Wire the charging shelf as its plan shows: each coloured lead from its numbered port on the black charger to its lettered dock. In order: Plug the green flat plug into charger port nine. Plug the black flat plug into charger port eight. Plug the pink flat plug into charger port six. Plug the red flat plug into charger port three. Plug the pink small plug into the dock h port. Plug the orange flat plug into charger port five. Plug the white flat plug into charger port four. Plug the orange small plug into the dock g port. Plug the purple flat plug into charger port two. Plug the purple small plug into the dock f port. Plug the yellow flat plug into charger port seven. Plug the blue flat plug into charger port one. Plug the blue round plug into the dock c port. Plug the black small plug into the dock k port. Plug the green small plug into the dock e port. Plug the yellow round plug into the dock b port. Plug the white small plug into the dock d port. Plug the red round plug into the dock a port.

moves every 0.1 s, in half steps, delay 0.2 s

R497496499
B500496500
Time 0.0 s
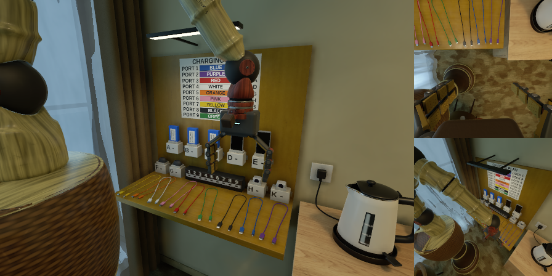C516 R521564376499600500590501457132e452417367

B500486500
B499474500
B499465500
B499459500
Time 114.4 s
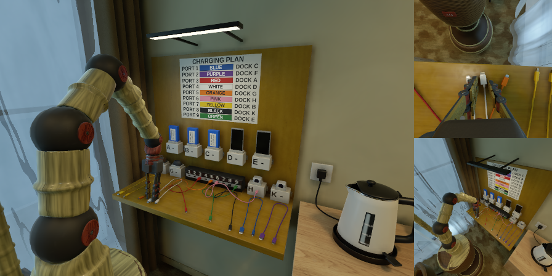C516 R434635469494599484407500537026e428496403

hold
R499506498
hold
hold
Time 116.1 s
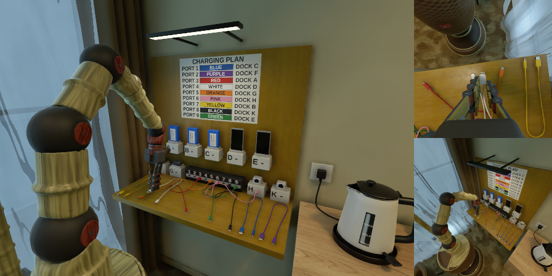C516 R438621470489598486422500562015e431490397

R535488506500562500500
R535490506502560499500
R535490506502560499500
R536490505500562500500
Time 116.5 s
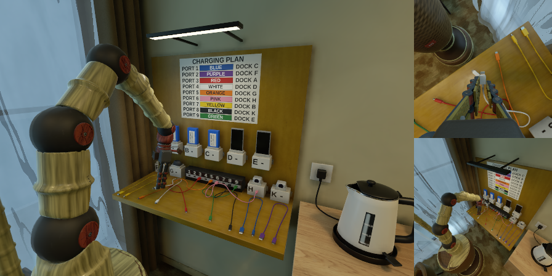C516 R445620472484598491453500588015e434490396

R538490507501562502500
R536492508501562502500
R535490506500562500500
R536490505502562499500
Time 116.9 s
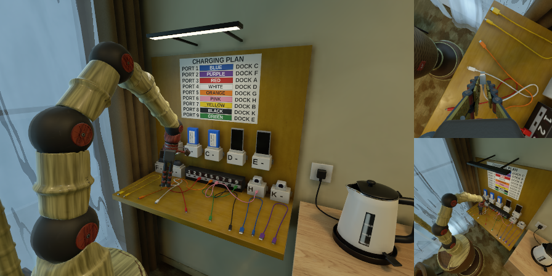C516 R453619474482598501504500600015e438489393

R535490506502562499500
R535492506500562500500
R536490508500562500500
R538490507500560500500
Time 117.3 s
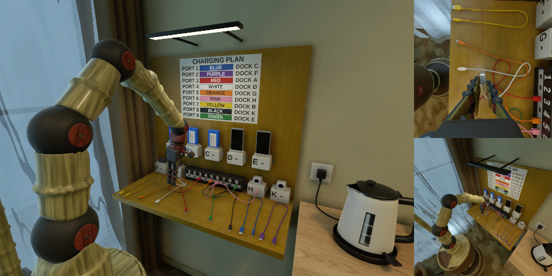C516 R460618476484598508544500590015e439488391

R536490505502562499500
R538490507503562501500
R535488506503562501500
R538490507500562500500
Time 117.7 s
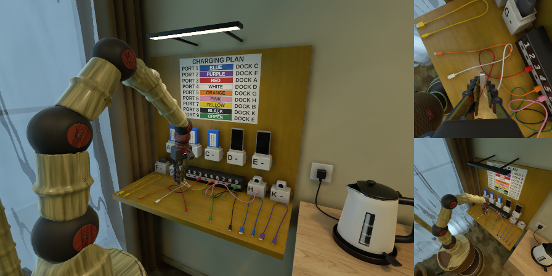C516 R468616478489598514580500560015e440487389

R538490507500562500500
R538490507500562500500
R536490505502562499500
R536490508502562499500
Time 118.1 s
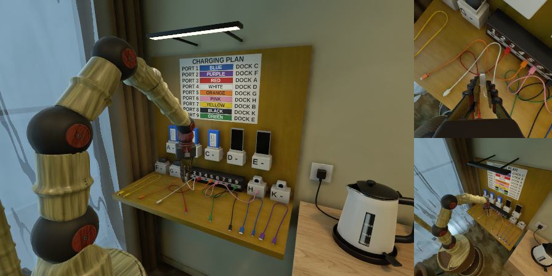C516 R476615480497598518598500518015e441487389

R541494519502558499500
R546502535500552500500
R544512555500532500500
R539524565502512499500
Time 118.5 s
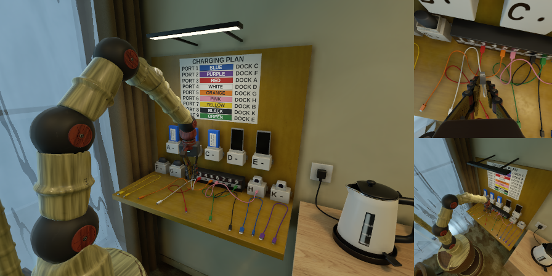C516 R484613483506598518596500473015e442488391

R528540551502504499500
R518552531
R510548515
R503538505
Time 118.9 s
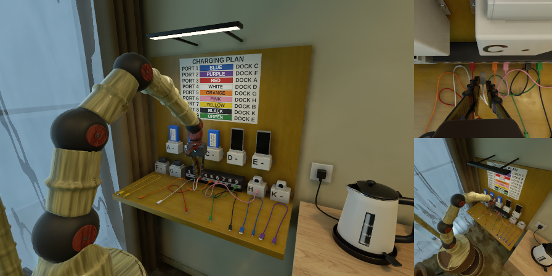C516 R492620495508598516591499458015e448496403

R500518500
R501506497
hold
R501498497
